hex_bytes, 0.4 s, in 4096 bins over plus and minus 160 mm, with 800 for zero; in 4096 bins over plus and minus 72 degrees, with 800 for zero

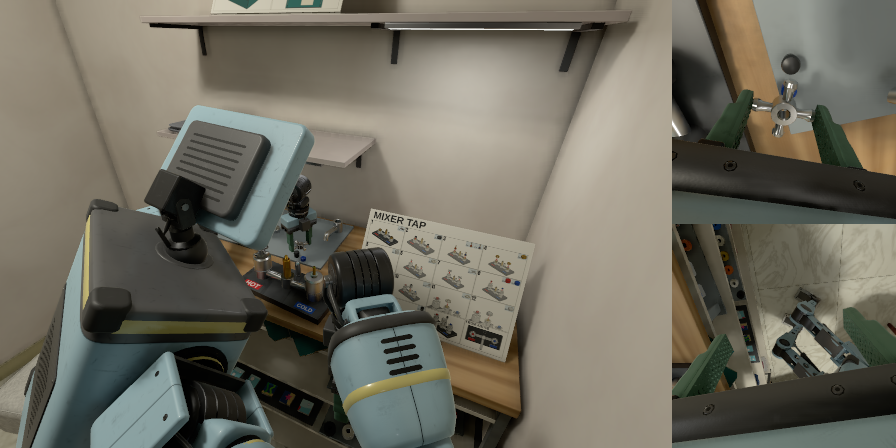R 33 470 313, 0 100 0, -30 0 -95, 110. L -113 609 897, 0 100 1, 78 -1 62, 59. Base. Camera 687, 1 51 86, 100 -1 0

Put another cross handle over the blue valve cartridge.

80080080080080080000046169C60D8027F970D8DB800800800
